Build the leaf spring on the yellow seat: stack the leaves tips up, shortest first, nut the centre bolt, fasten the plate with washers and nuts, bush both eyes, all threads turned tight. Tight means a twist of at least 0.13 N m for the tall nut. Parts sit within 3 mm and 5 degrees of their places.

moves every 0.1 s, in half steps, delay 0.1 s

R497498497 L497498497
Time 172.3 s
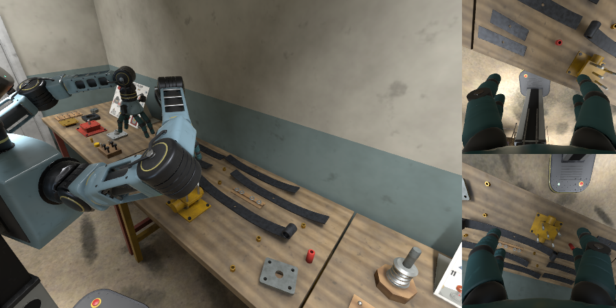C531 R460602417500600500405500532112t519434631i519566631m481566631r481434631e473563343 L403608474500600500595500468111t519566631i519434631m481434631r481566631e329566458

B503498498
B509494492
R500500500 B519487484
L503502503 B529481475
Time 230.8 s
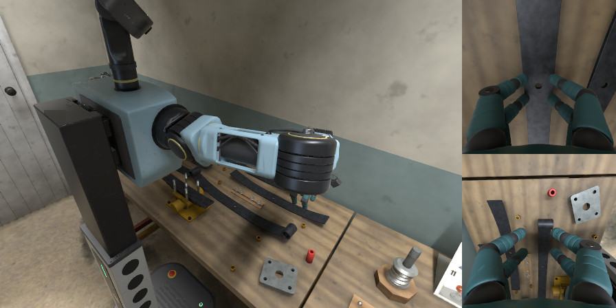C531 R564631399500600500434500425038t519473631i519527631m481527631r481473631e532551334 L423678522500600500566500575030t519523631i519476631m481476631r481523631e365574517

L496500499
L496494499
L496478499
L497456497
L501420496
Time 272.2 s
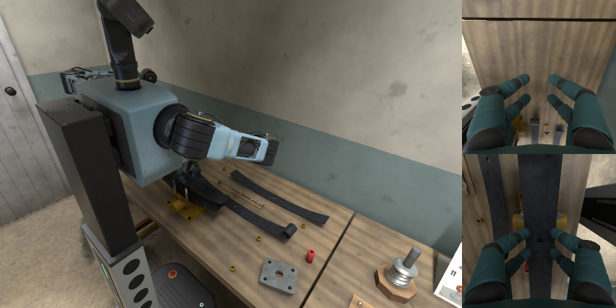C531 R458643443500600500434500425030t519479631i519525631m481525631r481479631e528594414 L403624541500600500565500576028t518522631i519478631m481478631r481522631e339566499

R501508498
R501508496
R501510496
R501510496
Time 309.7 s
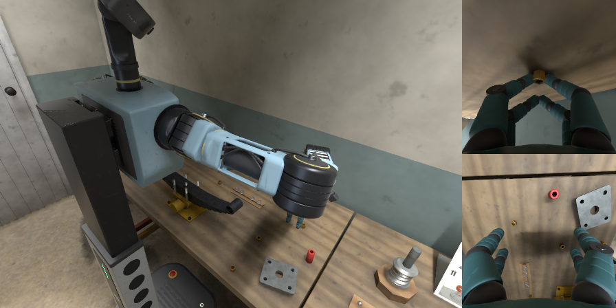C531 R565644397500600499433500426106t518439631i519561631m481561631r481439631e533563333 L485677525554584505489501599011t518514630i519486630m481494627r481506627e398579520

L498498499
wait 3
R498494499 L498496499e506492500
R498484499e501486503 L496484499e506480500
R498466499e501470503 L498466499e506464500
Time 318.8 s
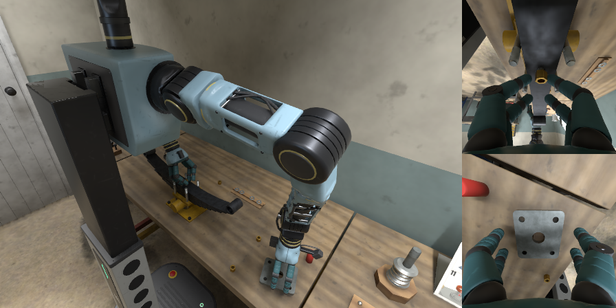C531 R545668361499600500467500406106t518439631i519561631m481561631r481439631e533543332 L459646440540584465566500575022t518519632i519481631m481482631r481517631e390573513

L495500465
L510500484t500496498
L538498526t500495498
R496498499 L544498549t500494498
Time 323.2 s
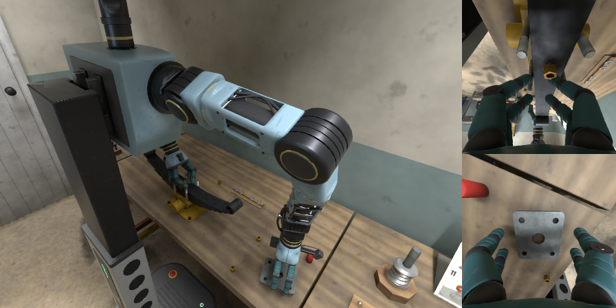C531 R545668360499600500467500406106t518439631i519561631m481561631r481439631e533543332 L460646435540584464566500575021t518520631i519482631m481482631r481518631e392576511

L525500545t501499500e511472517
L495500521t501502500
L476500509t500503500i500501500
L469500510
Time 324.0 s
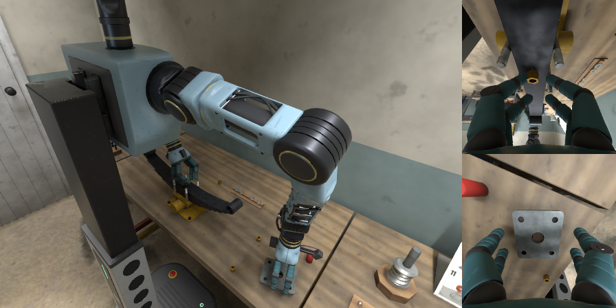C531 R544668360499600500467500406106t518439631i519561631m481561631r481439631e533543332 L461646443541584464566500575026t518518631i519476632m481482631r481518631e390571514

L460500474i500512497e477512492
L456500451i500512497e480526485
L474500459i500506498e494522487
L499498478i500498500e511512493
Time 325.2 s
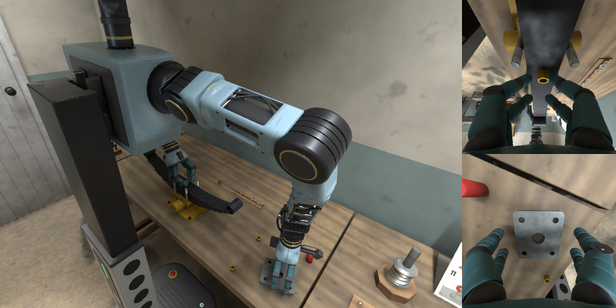C531 R545668361499600500467500406106t518439631i519561631m481561631r481439631e533543332 L459646439541584465566500575022t519521632i519482631m481482631r481518631e389573513

L498500487t499494498
L502500477t499494498
L500500468t499493498
L500498468
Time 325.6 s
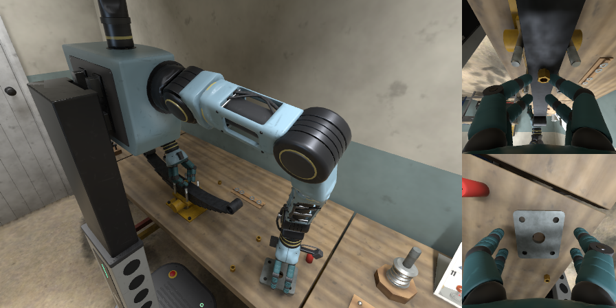C531 R545668361499600500467500406106t518439631i519561631m481561631r481439631e533543332 L459646438541584465566500575022t518521632i519482631m481482631r481518631e390574512

L522498503
L544500543t501493498e531474515
L537500553
L509500535t501502500
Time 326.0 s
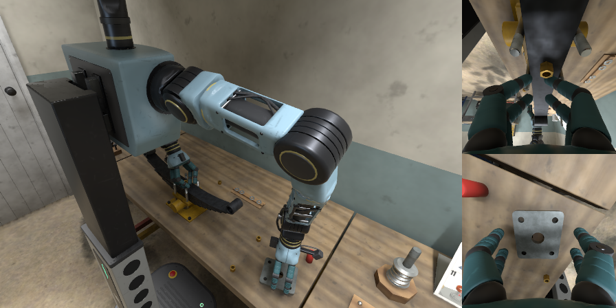C531 R545668360499600500467500406106t518439631i519561631m481561631r481439631e533543332 L461646436540584464566500575017t518515630i519482631m481482631r481518631e393575512

L483498513t500505501
L470500508
L470500513
L476500521i500505499
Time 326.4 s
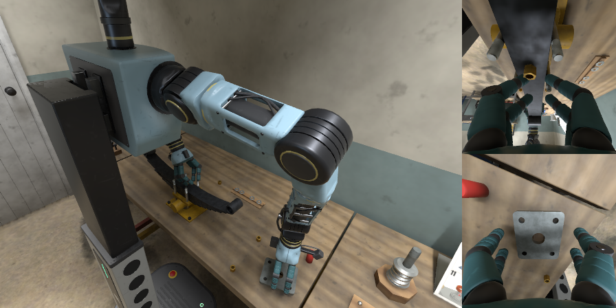C531 R545668360499600500467500406106t518439631i519561631m481561631r481439631e533543332 L463646441541584464566500575023t519517631i519478632m481482631r481518631e392572513

L486500529i500507498
L491500526
L472500495i500510497e484500499
L454500461i500512497e477520488
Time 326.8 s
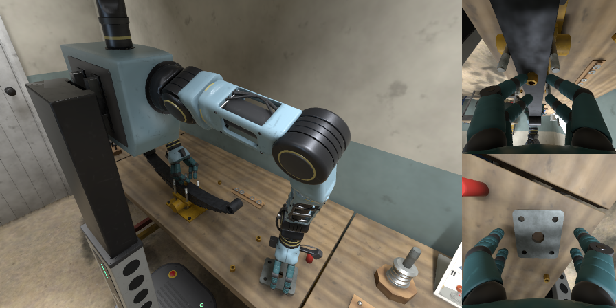C531 R544668361500600500467500406106t518439631i519561631m481561631r481439631e533543332 L460646444541584464566500575026t518518631i519475632m481482631r481518631e389570514

L463500453i500511497
L485500469i500502500
L510498484i500497501
L519500488
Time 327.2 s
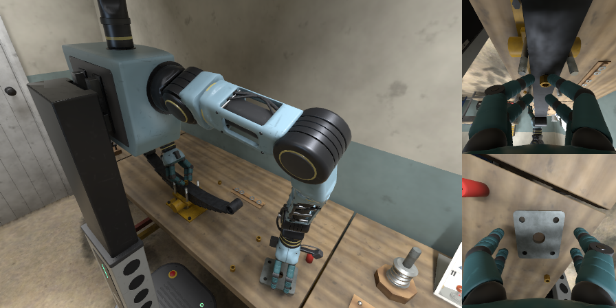C531 R545668361499600500467500406106t518439631i519561631m481561631r481439631e533543332 L456646440541584465566500575019t519521631i519486629m481482631r481518631e386573513

L522500480i500496501
L516500472t500495499
L508498465
L505498468t499494499
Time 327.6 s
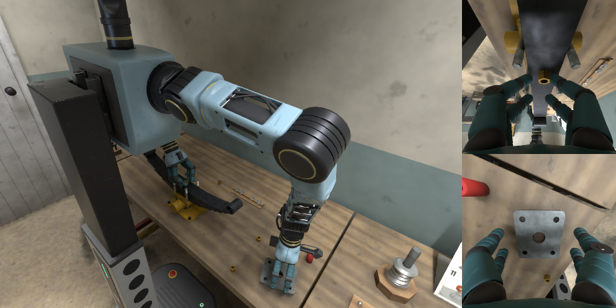C531 R545668361499600500467500406106t518439631i519561631m481561631r481439631e533543332 L459647438540584465566500575024t519522632i519482631m481482631r481518631e390574512

L524500504t499493499e527494503
L544500545t500493499e531472515
L535500552t500495499e519468517
L510498533t500501500e500480513
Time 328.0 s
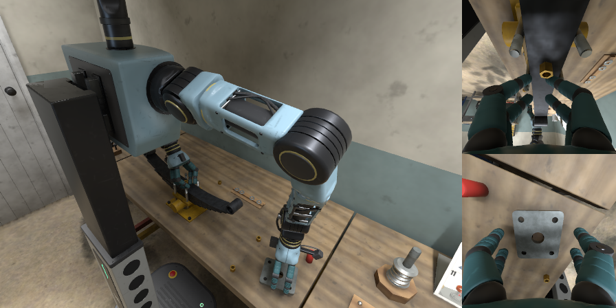C531 R544668360499600500467500406106t518439631i519561631m481561631r481439631e533543332 L462647437540584464566500575018t518516631i519482631m481482631r481518631e393575512

L483498513t500503500
L470500508
L469500515i500505499
L478500522i500506498
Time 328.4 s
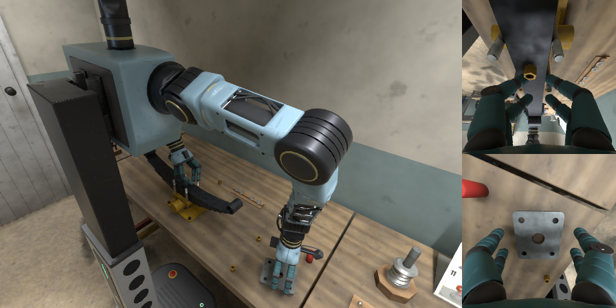C531 R545668360499600500467500406106t518439631i519561631m481561631r481439631e533543332 L464646441540584464566500575023t518517631i519477632m481482631r481518631e392572513

L488500530i500507498
L491500525i500509498
L472502495i500511497
L455500459i500513497e475520487
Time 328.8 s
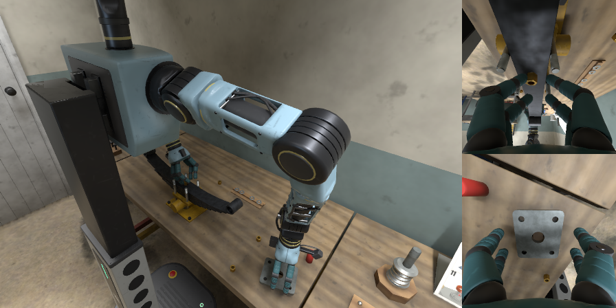C531 R544668361500600500467500406106t518439631i519561631m481561631r481439631e533543332 L460646445541584464566500575027t518518631i519475632m481482631r481518631e389570514

L463500453
L485498469i500502500
L509500486i500497501
L519500488i500495501
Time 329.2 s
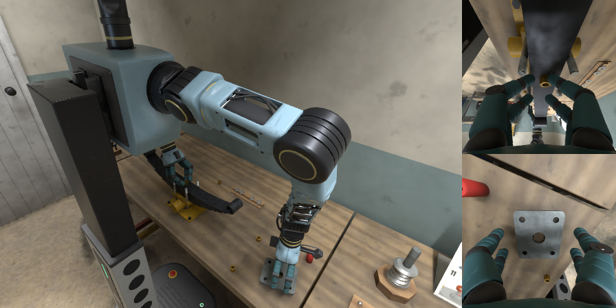C531 R545668361499600500467500406106t518439631i519561631m481561631r481439631e533543332 L456647440541584465566500575018t518521631i519486630m481482631r481518631e386573513

L520500479i500496501
L516500472t500495499
L508498465
L505498468t500493499
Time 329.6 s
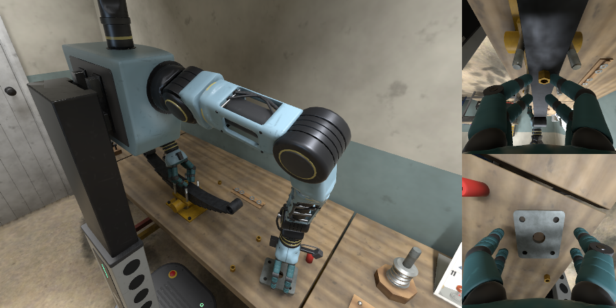C531 R545668361499600500467500406106t518439631i519561631m481561631r481439631e533543332 L459647439540584465566500575023t519522631i519482631m481482631r481518631e389575512

L524500504e527496503
L544500545t500493499e532472517
L535500552m500499500
L509498535t500501500
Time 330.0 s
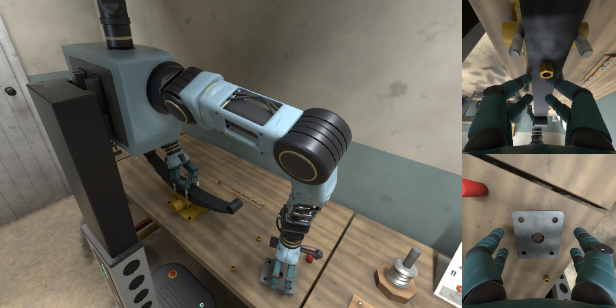C531 R545668360499600500467500406106t518439631i519561631m481561631r481439631e533543332 L461647436540584464566500575019t519517631i519482631m481482631r481518631e393575512

L483498513t500503500
L470500508
L470500513t500502500
L478500522i500505498
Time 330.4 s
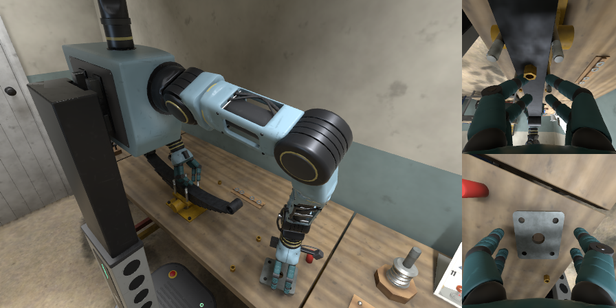C531 R545668360499600500467500406106t518439631i519561631m481561631r481439631e533543332 L464647441540584464566500575023t519517631i519478632m481481631r481518631e392573513

L488500530i500507498
L491500526
L472502495i500511497
L455500459i500512497e475520487
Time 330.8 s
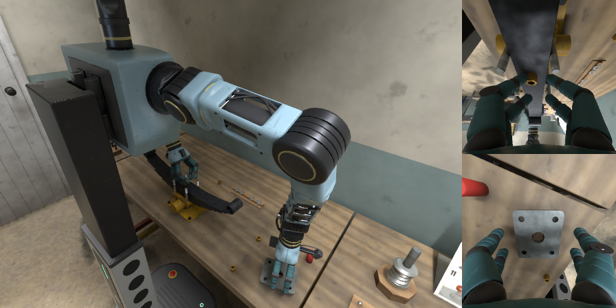C531 R544668361500600500467500406106t518439631i519561631m481561631r481439631e533543332 L460647444541584464566500575027t519518631i519475632m481481631r481518631e388571514

L463500453i500511497e486522485
L485498469i500502500
L509500486i500497501
L519500488
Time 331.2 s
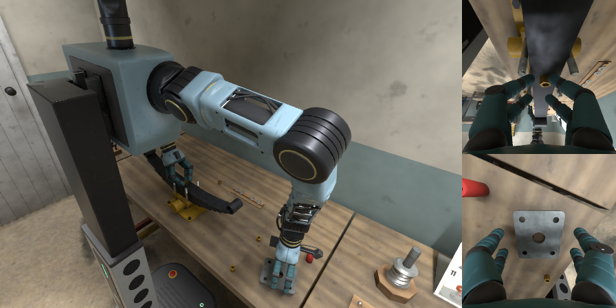C531 R545668361499600500467500406106t518439631i519561631m481561631r481439631e533543332 L456647440541584465566500575018t519521631i519486630m481481631r481518631e386573513

L522500480t499496499i500496501
L515498474t499495499
L508498465t499494499
L503500467
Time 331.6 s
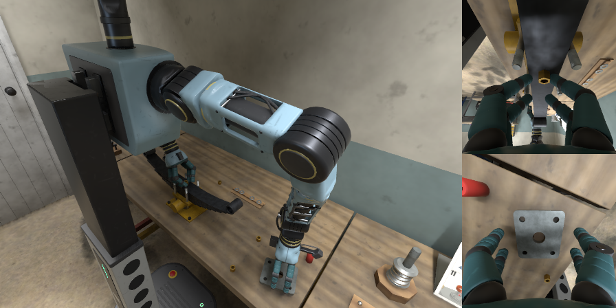C531 R545668361499600500467500406106t518439631i519561631m481561631r481439631e533543332 L459647438540584465566500575023t519522631i519482631m481482631r481518631e389575512

L524500504t500493499m500499501e527498503
L544500543t500493499e532474517
L537500553
L509500535t501501500
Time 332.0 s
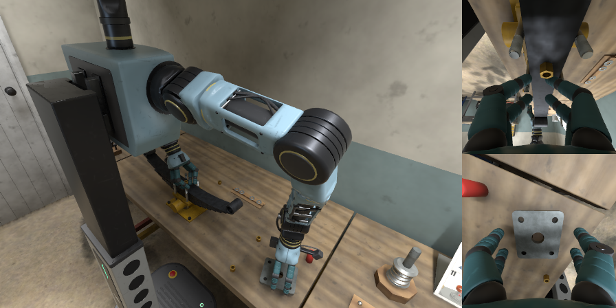C531 R544668360499600500467500406106t518439631i519561631m481561631r481439631e533543332 L462647437540584464566500575018t518516631i519482631m481481631r481518631e393575511

L483500513t501504500
L470500508
L470500513i500504499
L476500521i500505499
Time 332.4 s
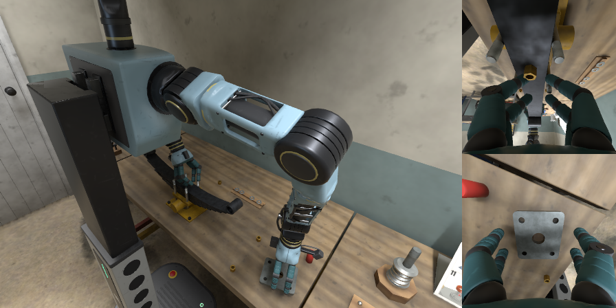C531 R545668360499600500467500406106t518439631i519561631m481561631r481439631e533543332 L464647441541584464566500575023t519518631i519478632m481481631r481519631e392573513

L485502520i500506499
Li500508498
Li500509498
Li500510497
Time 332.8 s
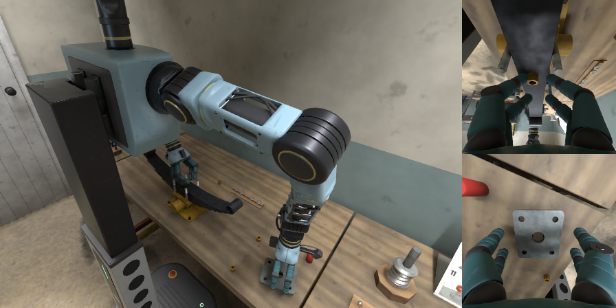C531 R544668361500600500467500406106t518439631i519561631m481561631r481439631e533543332 L460647443541584464566500575026t519518631i519476632m481481631r481519631e389571514

Li500511497
Li500512497
L501500509i500513496
L502500520i500514496
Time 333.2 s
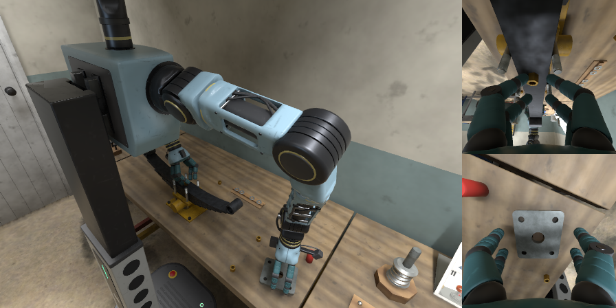C531 R544668360499600500467500406106t518439631i519561631m481561631r481439631e533543332 L460647443540584464566501575025t519518631i519477632m481481631r481519631e389571514

L489500507
L463500472i500515495e478512490
L459500454i500515495
L476498460
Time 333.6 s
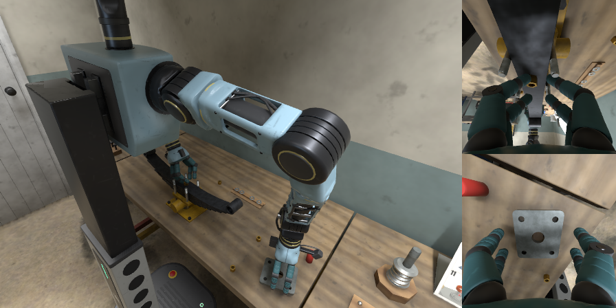C531 R544668361499600500467500406106t518439631i519561631m481561631r481439631e533543332 L459647444540584464566500575019t519518631i519483630m481481631r481519631e387571514

L499498478i500496502
L515498488t499499500i500491503
L522500493
L523500500t499497500i500494502
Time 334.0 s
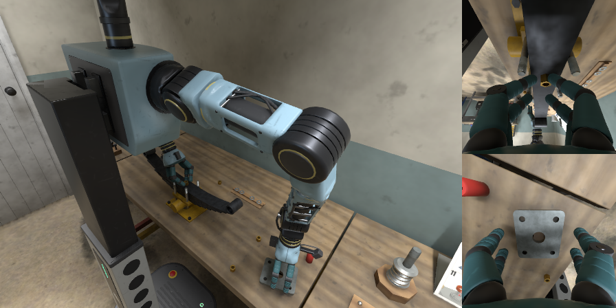C531 R544668361499600500467500406106t518439631i519561631m481561631r481439631e533543332 L456647440541584465566500575015t520521631i519490628m481481631r481518631e387574512

L520498503t499496500
Lt499496500
hold
Lt500500501
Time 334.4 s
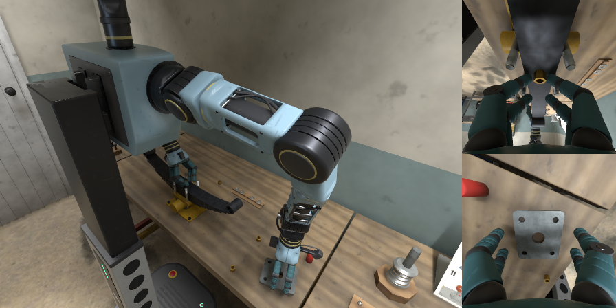C531 R545668360499600500467500406106t518439631i519561631m481561631r481439631e533543332 L460647440540584464566500575019t518518631i519482631m481481631r481518631e389574512

Lt500501500
hold
hold
L498500499
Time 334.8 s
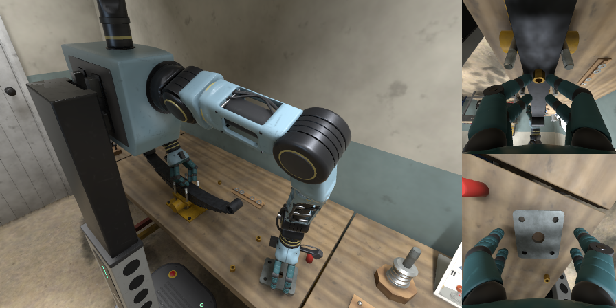C531 R545668361499600500467500406106t518439631i519561631m481561631r481439631e533543332 L460647440541584464566500575020t518518631i519482631m481481631r481518631e389573512

hold
hold
L496498499503514503500t500501500i500499500r500501501
L494496498508528507500e548474514
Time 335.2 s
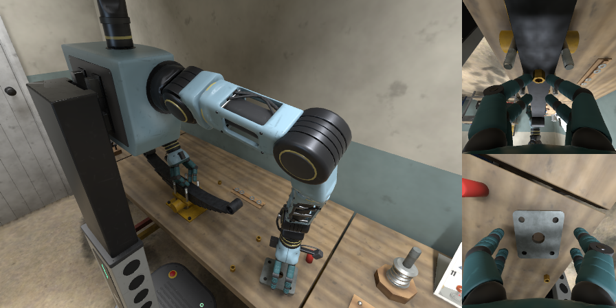C531 R545668361499600500467500406106t518439631i519561631m481561631r481439631e533543332 L460647440540584464566500575020t518518631i519482631m481481631r481518631e389574512

L495494496511540510500
L495496496513546511500
L495500496513548511500
L495504496514546509500t500495500i500505500m500506500r500494500e575464503
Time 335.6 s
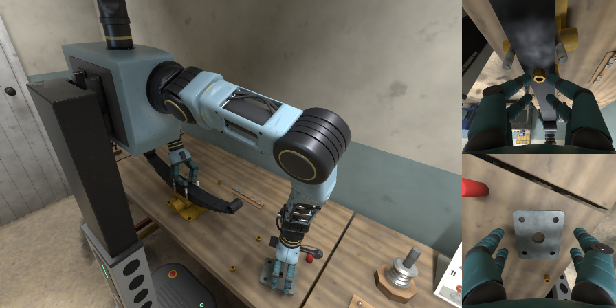C531 R545668361499600500467500406106t518439631i519561631m481561631r481439631e533543332 L460647440528588462580500560022t518519631i519481631m481481631r481519632e397569515

L494504498511532506500
L496504499t500495500i500505500m500506500r500494500
Li500505500m500504500r500495500
Lt500490495i500515493m500515493r500485493
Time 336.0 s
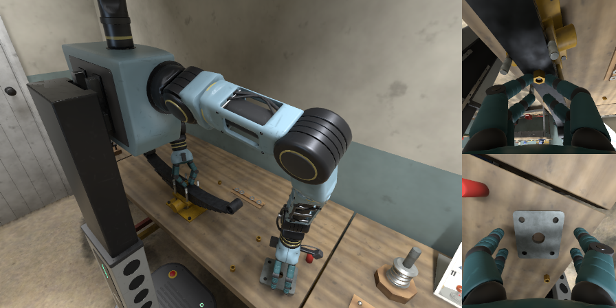C531 R545668361499600500467500406106t518439631i519561631m481561631r481439631e533543332 L459647439519591463589500546014t518515631i519484631m481486631r481514632e406565515

Lt500481490i500528484m500527484r500473484
Lt501474485i500536476m500533476r500467476
Lt501480491i500528484m500521487r500479487
L496498501500502500500t500487495i500520491m500512494r500488494
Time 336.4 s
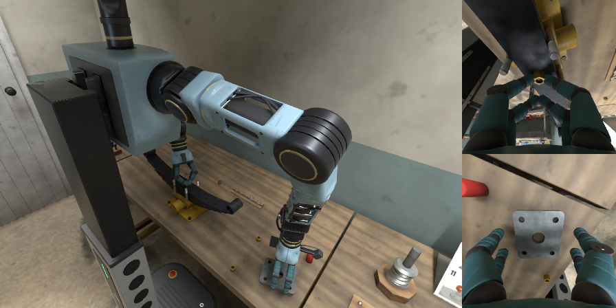C531 R545668361499600500467500406106t518439631i519561631m481561631r481439631e533543332 L459648439519591463589500545010t518513630i519487631m481495628r481505628e407565515

L496498501500500500500t500489496i500517492m500510495r500490495
hold
Lt500488495
L498498499500504500500
L496498499500518500500
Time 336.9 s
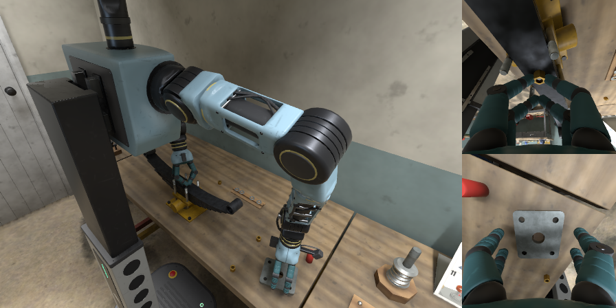C531 R545668361499600500467500406106t518439631i519561631m481561631r481439631e533543332 L459647439519591463589500545011t518514630i519487631m481495628r481506628e407565515

L494498498500532500500
L492498499500544500500
L492498499500548500500e546466497
L492498499500550500500
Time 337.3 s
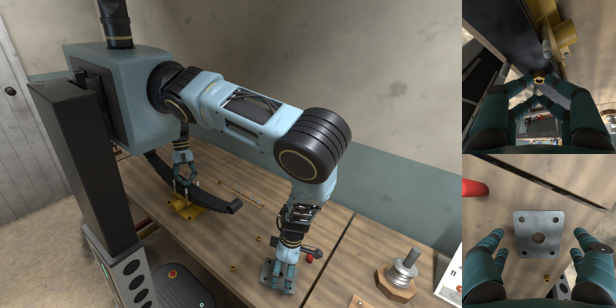C531 R545668361499600500467500406106t518439631i519561631m481561631r481439631e533543332 L458647439512591460596500529011t519514630i519487631m481495628r481506628e410562515

L492498499500552500500
L492498499500552500500
L492498499500550500500
L494498500500536500500t499487495i501520490m500512493r500487493
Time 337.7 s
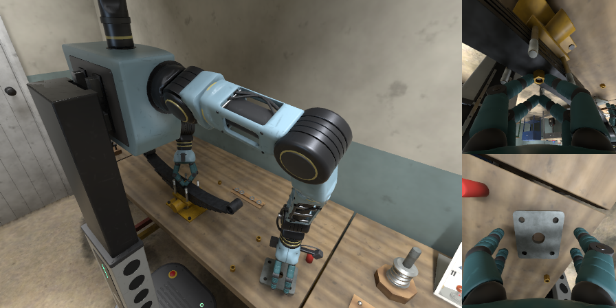C531 R545668361499600500467500406106t518439631i519561631m481561631r481439631e533543332 L457647439501591458600500501011t519514630i519486631m481495628r481506628e417558514

L494498500t499484493i501525487m500516490r500484490
Lt499482492i501528484m500520488r500480488
Lt499479490i501532481m500523485r500477485
Lt499477488i501535477m500526482r500474482
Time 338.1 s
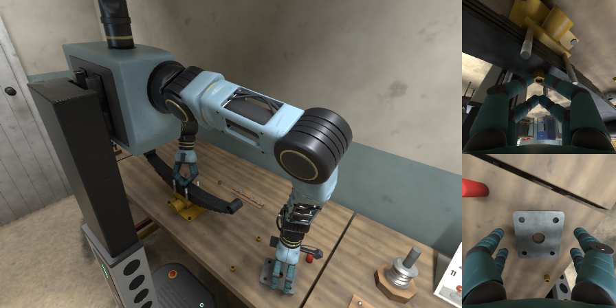C531 R545668361499600500467500406106t518439631i519561631m481561631r481439631e533543332 L457647439496591458599500490011t519514630i519486631m481495628r481505628e420557513

Lt499475486i501537474m500528479r500471479
L496498501500508500500i501537474
L494498500500518500500i501537474
L494498500500528500500i501537474
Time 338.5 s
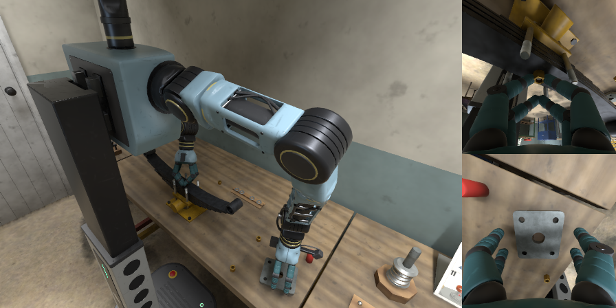C531 R545668361499600500467500406106t518439631i519561631m481561631r481439631e533543332 L457647439495591458599500488010t519513630i519487631m481495628r481505628e420557513

L493498502501534498500
L493498502501538498500i501537474
L491498501503540499500i501538474
L493498502502534501500i501538474
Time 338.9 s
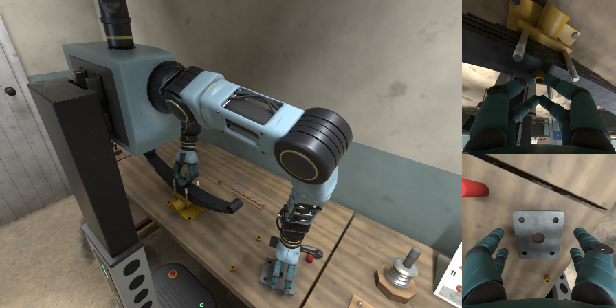C531 R545668361499600500467500406106t518439631i519561631m481561631r481439631e533543332 L456648439489591459596500473010t519513630i519487631m481495628r481505628e422557512

Li501538474
Li501538473
Lt499476487i502538473
Li502538473
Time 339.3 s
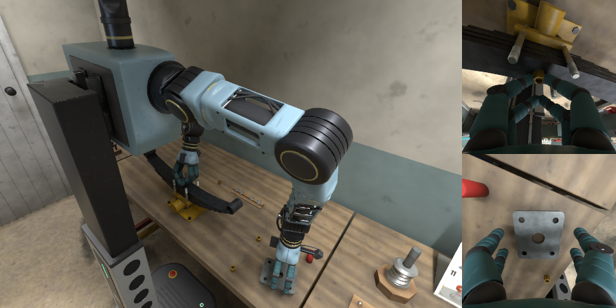C531 R545668361499600500467500406106t518439631i519561631m481561631r481439631e533543332 L456647439483591462591500460010t519513630i519486631m481495628r481505628e425557511

Li502538473
R496500501t500501500i500499500m500498500r500501500 L496498501t499481491i502531481m500522485r500477485
R493510502t500505501i500493502m500492502r500508502 Lt500493498i501511496m500508496r500492496
R490520505499502497500t500501500i500499500m500499500r500501500 L496496501t500501500i500499500m500499500r500501500
R487532506499504497500t500506501i500492502m500491502r500509502 Lt500503500i500497500m500497500r500503500
R488538504t500499500i500501499m500502499r500498499 L496492501t499504500i500495500m500496500r500504500
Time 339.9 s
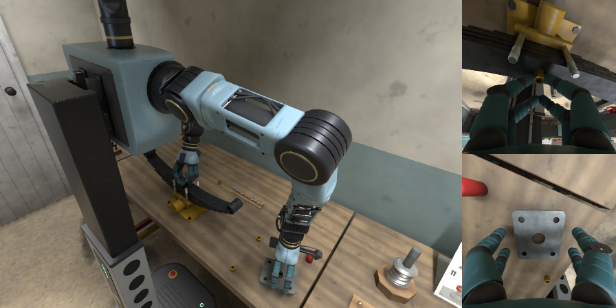C531 R544669361499600500467500406100t518442632i519558632m481557632r481443632e533544332 L456647439483591462591500459013t520514630i519485631m481494628r481506628e425556511

R489538502 L496480499
R493532502t500503500i500499499m500499499r500501499 L496464501t499504500i500495500m500493501r500507501
R496522501t500503499m500497499 L494452506503490499500t500505500m500490502r500510502
Ri500497500m500496500r500504500 L490450516505480498500t500503500m500490502r500510502e479456523
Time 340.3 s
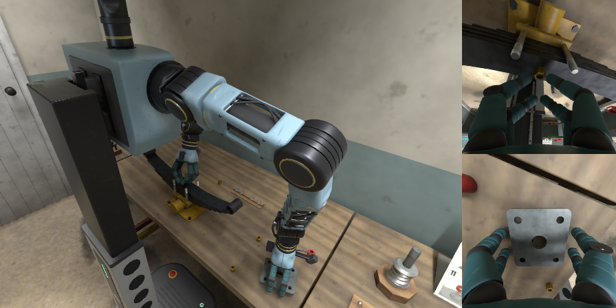C531 R543675362500600500465500406100t518442632i519557632m481557631r481443631e534549335 L456646439483591462591500459020t519518630i519481631m481491628r481509628e425555511

Rt500503500i500497500m500495500r500504500 L478458539510468495500t500501501m500492502r500508502
Rt500505500i500497500m500495500r500504500 L468468563512462496500m500495501r500505501
Rt500505500i500497500m500499500r500504500 L454476590514456496500m500497501
Rt501500500i500501500m500499500r500501500 L448482607513456498500t499500500m500498501e376468542
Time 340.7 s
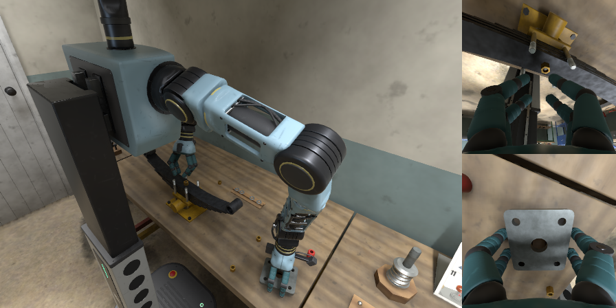C531 R543677362500600500465500406091t519447631i519554632m481553631r481447631e534551335 L454638444490593464596500472027t519522631i519479631m481480630r481520631e419548516

Rt500511501i500482501m500480501r500518501 L442486618513458498500e342490534
Rt500523500i500463498m500461497r500537498 L438490623513460500500r500501500e330502520
Rt500533497i500449492m500448491r500550491 L435492626515462501500e324510502
Ri500451492 L435496628514462503500
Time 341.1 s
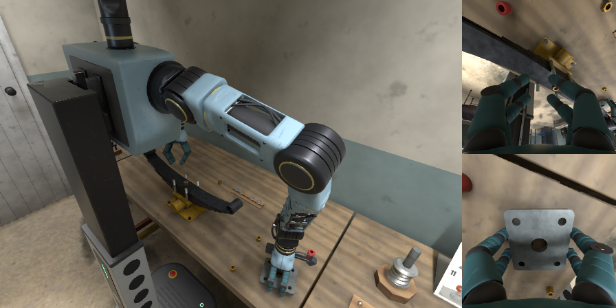C531 R543677362500600500465500406086t519449631i519552632m481551631r481449631e534551335 L446635462500595470600499496027t518522631i519478631m481478631r481521631e396544522

L434498630514462503500e350500474
R498494499r500548491 L432500629514464503500e366496464
R497478501500502500500 L432500629514464503500
R498458506500504500500 L431502626513462505500
